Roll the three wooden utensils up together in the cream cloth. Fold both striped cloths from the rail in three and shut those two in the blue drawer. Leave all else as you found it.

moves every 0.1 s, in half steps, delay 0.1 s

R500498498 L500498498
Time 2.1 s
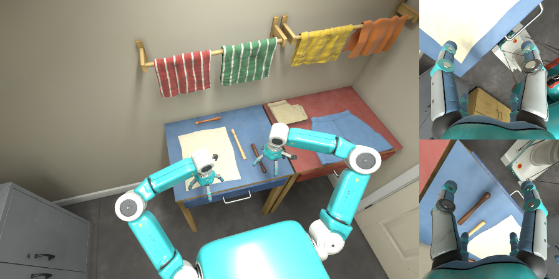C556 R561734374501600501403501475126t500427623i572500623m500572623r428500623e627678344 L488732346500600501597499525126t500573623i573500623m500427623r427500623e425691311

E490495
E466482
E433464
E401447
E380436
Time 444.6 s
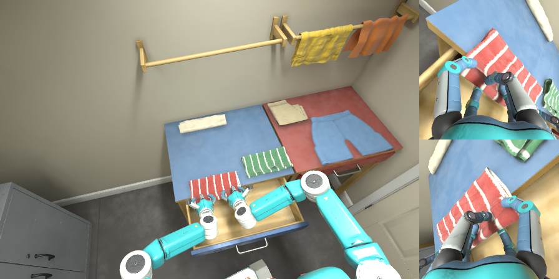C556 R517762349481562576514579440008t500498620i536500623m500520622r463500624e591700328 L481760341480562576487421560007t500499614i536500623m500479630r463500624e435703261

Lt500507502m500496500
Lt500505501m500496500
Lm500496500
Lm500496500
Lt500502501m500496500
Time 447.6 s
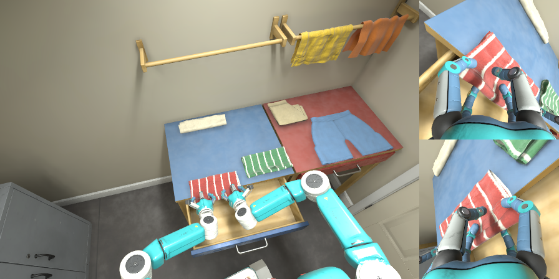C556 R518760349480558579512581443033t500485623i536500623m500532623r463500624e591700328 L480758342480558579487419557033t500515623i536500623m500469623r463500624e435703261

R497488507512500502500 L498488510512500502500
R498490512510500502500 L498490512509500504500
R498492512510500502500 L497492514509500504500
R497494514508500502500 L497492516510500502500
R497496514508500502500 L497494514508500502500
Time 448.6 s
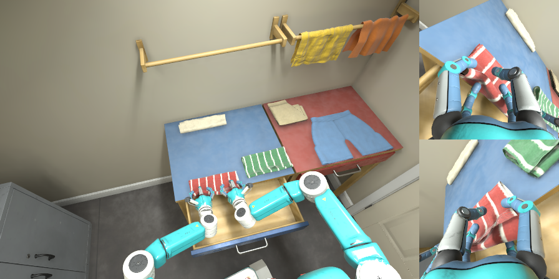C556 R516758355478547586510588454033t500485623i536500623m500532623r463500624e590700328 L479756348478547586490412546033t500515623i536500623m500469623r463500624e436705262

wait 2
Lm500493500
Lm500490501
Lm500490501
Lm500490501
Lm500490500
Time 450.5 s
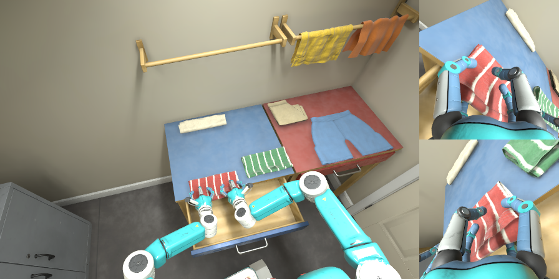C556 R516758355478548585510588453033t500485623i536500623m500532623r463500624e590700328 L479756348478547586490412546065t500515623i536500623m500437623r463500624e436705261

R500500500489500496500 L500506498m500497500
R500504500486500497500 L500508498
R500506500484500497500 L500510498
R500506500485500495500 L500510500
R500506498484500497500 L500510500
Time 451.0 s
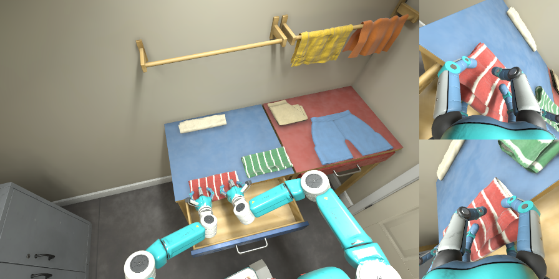C556 R516760355480558579512582443033t500485623i536500623m500532623r463500624e591699328 L479758348478547586490412546069t500515623i536500623m500433623r463500624e437706261

R500506500484500497500 L500510498
R500508500486500497500 L502510498
R498510502488500498500 L500510498
R498510502488500498500 L500510498
R500506502492500498500 L500508498
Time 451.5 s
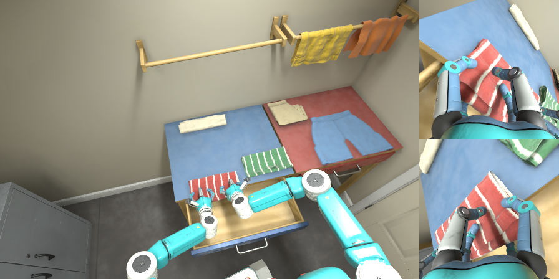C556 R516763355482568571515573433033t500485623i536500623m500532623r463500624e591698328 L479762348478547586490412546069t500515623i536500623m500433623r463500624e438708261

R500504502494500499500 L500506498
hold
hold
hold
R502504498502498500500
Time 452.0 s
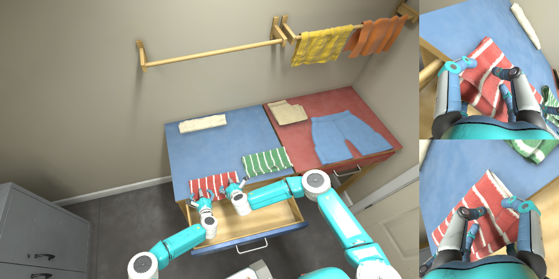C556 R516764356483572568516570430033t500485623i536500623m500532623r463500624e591698328 L479763348478547586490412546069t500515623i536500623m500433623r463500624e438710261

R503504496506498501500 L501498496
R503504493509500504500 L501498494
R504506491511500504500 L502500492498500500500
R504506489514500503500e494508497 L504498491
R505506487516500503500 L504498491
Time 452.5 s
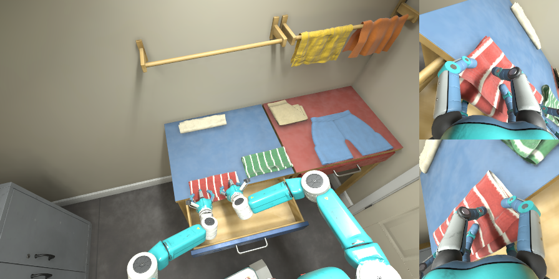C556 R516764355482566573515575436033t500485623i535500623m500532623r463500624e591700328 L479763347478547585490412546069t500515623i536500623m500433623r463500624e438710261

R505506487515500505500 L502500490
R505506487515500505500 L502498490498500500500
R505506487513500505500 L502498490
R504506489513500505500 L502498492
R504506491509502504500 L501500494
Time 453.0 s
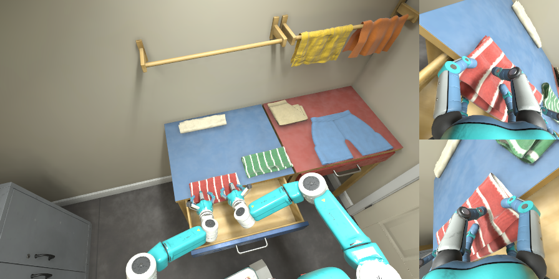C556 R516765353479554582512584447033t500485623i535500623m500532623r463500624e590702327 L480763345478548585490412547069t500515623i536500623m500433623r464500624e437709260

R502504490506502503500 L501498496
R503504494504500503500 L501498496
R503504496
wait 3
Lm500503500
Lm500510503
Lm500510502
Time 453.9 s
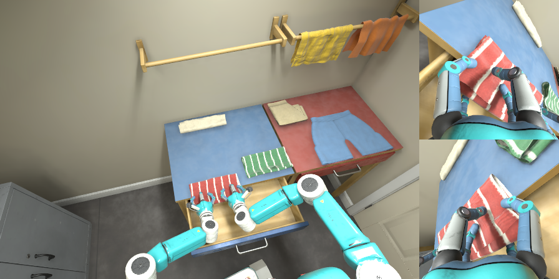C556 R517765352479550584511587452033t500485623i535500623m500532623r463500624e589704326 L480763344478548585489412547069t500515623i536500623m500433623r464500624e437710260

Lm500510502
Lm500511502
Lm500511501
Lm500511501
Lm500511500
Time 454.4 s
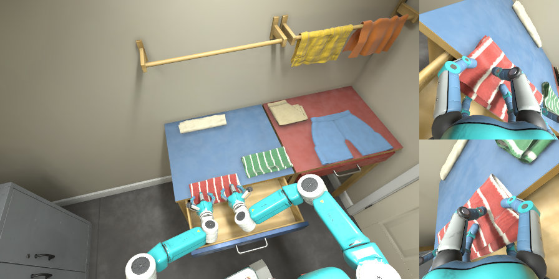C556 R517765352479550584511587452033t500485623i535500623m500532623r463500624e589704326 L480763344478548585489412547053t500515623i536500623m500448627r464500624e437710260

Lm500510500
Lm500508499
Lm500506499
Lm500504499
Lm500504499
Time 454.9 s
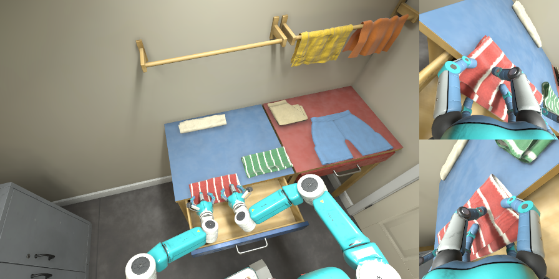C556 R517765352479550584511587452033t500485623i535500623m500532623r463500624e589704326 L480763344478548585490412547040t500515623i536500623m500462626r464500624e437710260

Lm500504499
L502498500m500503499
L502500502m500503499
Lm500503499
Lm500502499
hold
Lm500501499
Rt500511497m500496501
Rt500512495m500494500
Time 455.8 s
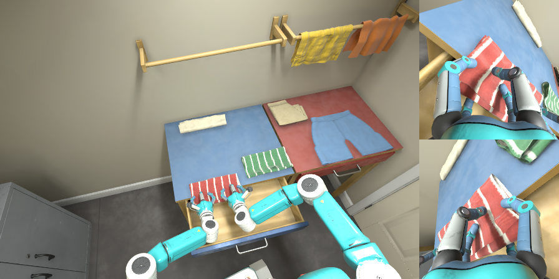C556 R517765352479550584511587452033t500485623i535500623m500532623r463500624e589704326 L480763344478548585490412547033t500515623i536500623m500468624r464500623e437710260

Rt500512495m500492499
Rt500512494m500491498
Rt500510495m500491498
Rm500492498
Rm500492498
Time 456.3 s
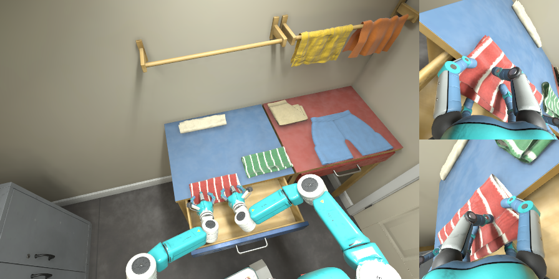C556 R517765352479550584511587452005t500503616i535500623m500522622r463500624e589704326 L480763344478548585490412547033t500515623i536500623m500469623r464500623e437710260

Rt500502498m500492497
hold
Rt500501498m500492497
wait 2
Rt500503497m500492497
hold
Lt500494501m500505501
Rm500492497 Lt500488495m500504501
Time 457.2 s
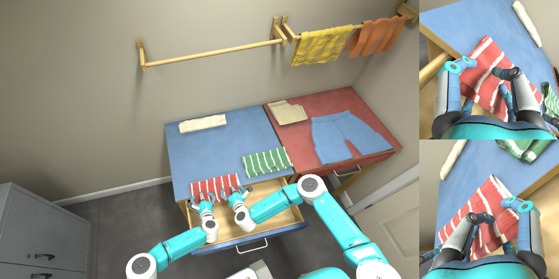C556 R517765352479550584511587452000t500503615i535500623m500516621r463500624e589704326 L480763344478548585490412547033t500515623i536500623m500469623r464500623e437710260

Rt500504496 Lt500487494m500508498
Lt500486492m500509497
Rt500505496m500492496 Lt500489494m500509497
Rt500505495 Lt500492496m500507499
Lm500507499
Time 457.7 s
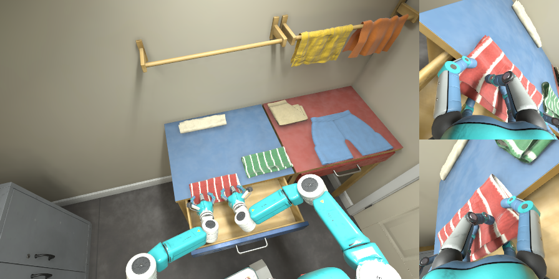C556 R517765352479550584511587452000t500504614i535500623m500516621r463500624e589704326 L480763344478548585490412547006t500497616i536500623m500478621r464500623e437710260

Rt500505496 Lt500498498m500507498
Rt500505496 Lt500498497m500507498
Rt500505496 Lm500508497
Rt500504496
Lt500497496m500508497
Lt500496496
hold
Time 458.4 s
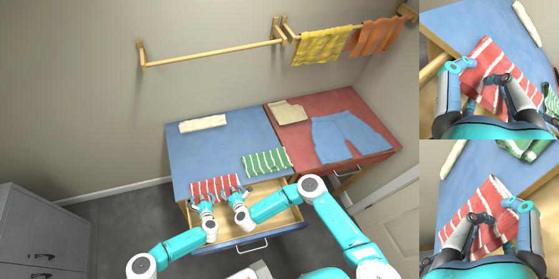C556 R517765352479550584511587452000t500504614i535500623m500516621r463500624e589704326 L480763344478548585490412547000t500496614i536500623m500483621r464500623e437710260

Lt500496497m500508497
Lt500497497
hold
Rt500505496
hold
hold
Lt500496496
hold
Lm500508497
Lt500495496
hold
Rt500504496 Lm500509496
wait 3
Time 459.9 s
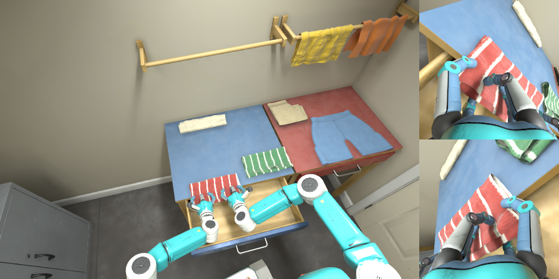C556 R517765352479550584511587452000t500504613i535500623m500516621r463500624e589704326 L480763344478548585490412547000t500495613i536500623m500484622r464500623e437710260

hold
Lt500496496
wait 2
R501502496t500505496 L501498496
R502500492500500500500 L501496494
R502498488 L500494490
R503496486502500502500 L500492488
